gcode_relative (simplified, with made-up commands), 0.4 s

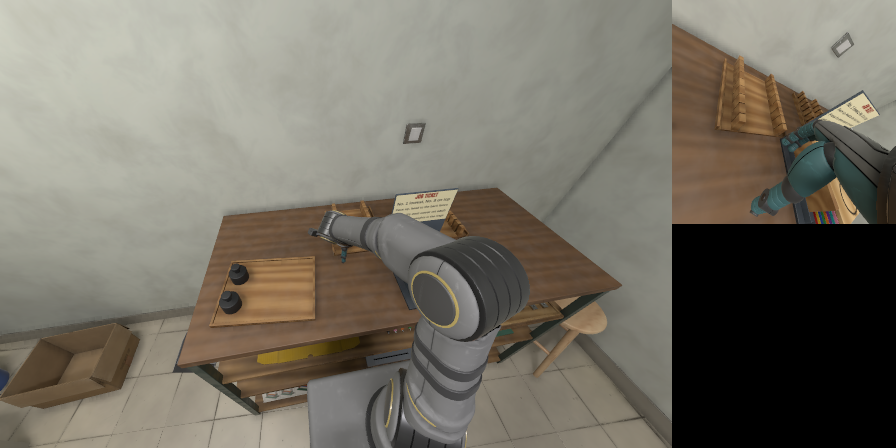R 475 19 160, -1 -1 -100, 72 -69 0, 73, tips 13 -4 105, 17 82 106, 3 82 105. Base. Camera 22 145 696, 73 -13 -67, -17 -99 0

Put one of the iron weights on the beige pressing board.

G91 G1 X-8.3 Y118.3 Z-16.0 A0.2 B0.0 C8.4 S73.6
